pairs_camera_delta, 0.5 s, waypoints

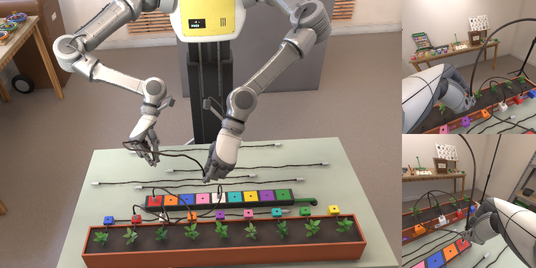R -157 86 1139, 33 90 29, -76 44 -49, 0, tips 16 38 136, 17 60 137, 7 48 67, -11 46 60. L 14 119 978, -40 71 58, 0 -64 77, 0, tips 17 -39 133, 17 -61 134, 7 -48 67, -11 -47 60. Base. Camera 995, -6 -76 -65

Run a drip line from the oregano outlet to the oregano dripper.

R: position x=+38 y=+84 z=+37 rotation rx=-0.4 ry=-0.1 rz=-0.1 grip=-1 thumb thumb_x=+5 thumb_y=+35 thumb_z=-15 index index_x=+7 index_y=-35 index_z=-17 middle middle_x=+0 middle_y=+0 middle_z=+0 ring ring_x=+0 ring_y=+0 ring_z=+0 | L: position x=-36 y=+78 z=+54 rotation rx=-0.3 ry=-0.3 rz=-0.3 thumb thumb_x=+3 thumb_y=-25 thumb_z=-10 index index_x=+5 index_y=+25 index_z=-12 middle middle_x=+0 middle_y=+0 middle_z=+0 ring ring_x=+0 ring_y=+0 ring_z=+0 | base forward=+0 left=+0 turn_left=+0.0
